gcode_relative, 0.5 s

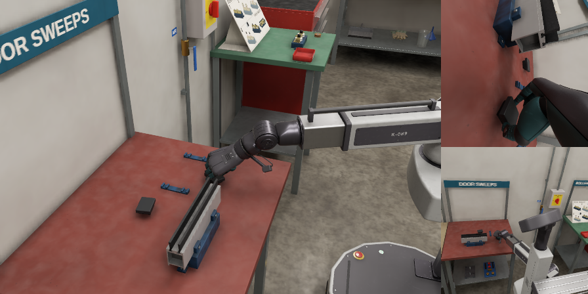R 741 223 27, 44 -37 -82, 65 76 0, 20, tips 16 19 122, 15 73 123, 7 35 84, -8 31 76, -17 31 67. Base. Camera 417 1191 834, 25 -79 -56, -95 -30 0

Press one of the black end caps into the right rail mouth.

G91 G1 X-1.9 Y7.2 Z39.0 A8.1 B3.7 C-3.3 S3.9
M100 (thumb) -0.7 1.8 0.5
M100 (index) 0.1 -3.2 -0.2
M100 (middle) -0.3 -2.5 -7.0
M100 (ring) -0.1 -1.9 -6.3
M100 (little) 1.2 -1.7 -6.3
